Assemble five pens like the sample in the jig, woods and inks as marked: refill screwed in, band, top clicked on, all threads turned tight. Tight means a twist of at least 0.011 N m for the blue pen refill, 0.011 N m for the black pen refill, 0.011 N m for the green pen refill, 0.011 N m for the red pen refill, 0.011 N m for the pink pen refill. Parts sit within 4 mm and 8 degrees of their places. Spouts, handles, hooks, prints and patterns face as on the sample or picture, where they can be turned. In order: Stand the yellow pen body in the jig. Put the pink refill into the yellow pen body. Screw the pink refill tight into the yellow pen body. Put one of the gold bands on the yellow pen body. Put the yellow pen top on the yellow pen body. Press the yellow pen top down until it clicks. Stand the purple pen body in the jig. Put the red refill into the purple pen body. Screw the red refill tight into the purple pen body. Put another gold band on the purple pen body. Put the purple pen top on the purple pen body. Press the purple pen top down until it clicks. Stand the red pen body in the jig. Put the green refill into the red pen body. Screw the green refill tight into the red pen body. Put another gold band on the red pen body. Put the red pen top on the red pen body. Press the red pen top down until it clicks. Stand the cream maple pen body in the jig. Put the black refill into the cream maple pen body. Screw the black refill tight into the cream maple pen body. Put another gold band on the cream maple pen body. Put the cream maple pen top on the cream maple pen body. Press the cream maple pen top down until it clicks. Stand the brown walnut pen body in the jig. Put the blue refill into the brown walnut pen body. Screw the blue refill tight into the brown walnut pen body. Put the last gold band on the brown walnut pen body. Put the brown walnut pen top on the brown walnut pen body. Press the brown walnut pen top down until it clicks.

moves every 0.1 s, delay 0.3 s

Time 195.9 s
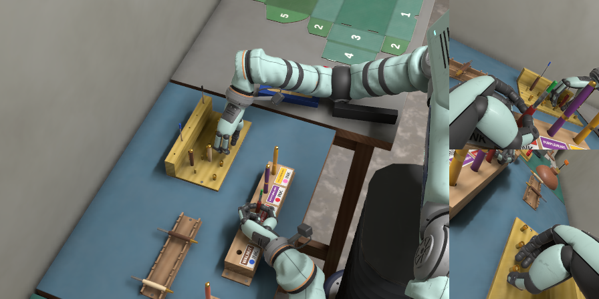C552 R504779468500600500440500420017t513525604i518554605m504554606e574771512 L520774424513523596599499487000t515470590i516452592m505462554e560763309

hold
hold
hold
Re500487515
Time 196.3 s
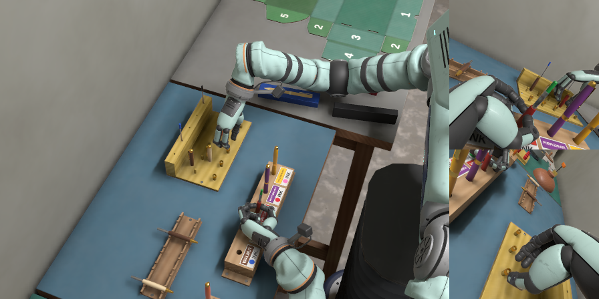C552 R504775468500600500440500420017t513525604i518554605m504554606e573769514 L520774424513523596599499487000t515470590i516453591m505462554e560763309

Re501472530
Re501465533
R501498501499499500500e500462530
R501498501e499460526
Re499458521
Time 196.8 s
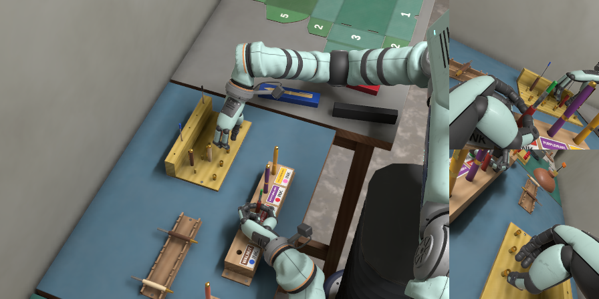C552 R504775468500600500440500420017t513525604i518554605m504554606e573763520 L520774424513523596599499487000t515470590i516453591m505462554e560763309

Re499458516
Re498461512
hold
R501499501e499492501
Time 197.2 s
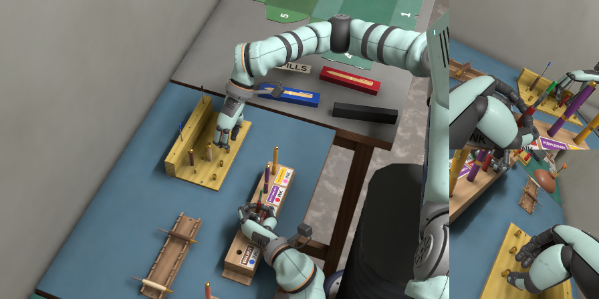C552 R504775468500600500441500419017t513525604i518554605m504554606e573745532 L520774424513523596599499487000t515470590i516453591m505462554e560763309

Re500497500
hold
hold
R502503500500501500500
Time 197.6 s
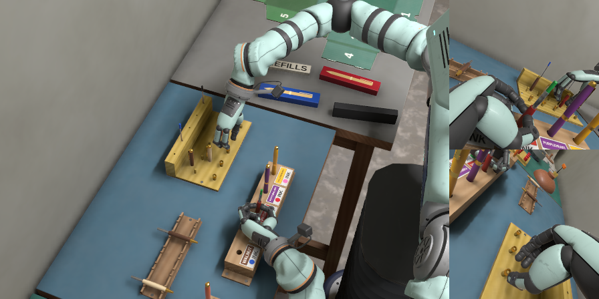C552 R504775468500600500441500419017t513525604i518554605m504554606e572734535 L520774424513523596599499487000t515470590i516453591m505462554e560763309

R502508500
R502509499
R502509499
R502509500501500500500
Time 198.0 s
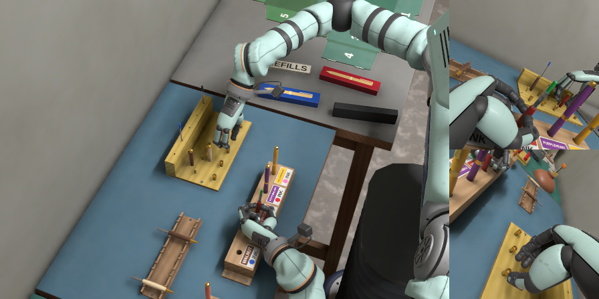C552 R504776468500600500440500420017t513525604i518554605m504554606e572734535 L520774424513523596599499487000t515470590i516453591m505462554e560763309

R501508500
R501504500
hold
hold
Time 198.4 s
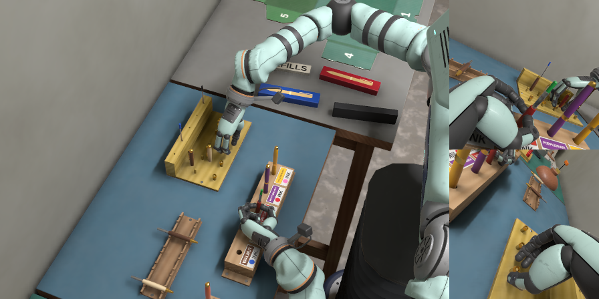C552 R505780468500600500440500420017t513525604i518554605m504554606e573737535 L520774424513523596599499487000t515470590i516453591m505462554e560763309

hold
R501499501
Rt500504500i500496500m500494499
hold
Rt500504500i500496500m500494500
Rt500504500i500495500m500495500
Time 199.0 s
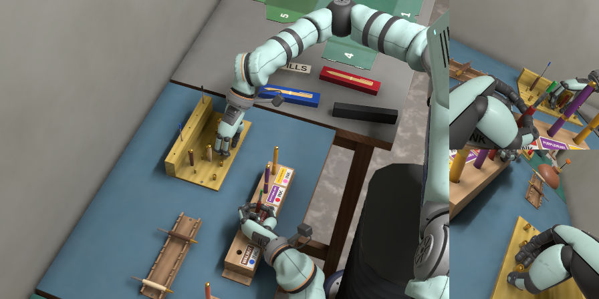C552 R504782468500600501440501420017t513525604i518554605m504554606e573738535 L520774424513523596599499487000t515470590i516453591m505462554e560763309

Rt500504500m500501500
Rt500504500i500495500
Rt500504500i500495500
Ri500495500
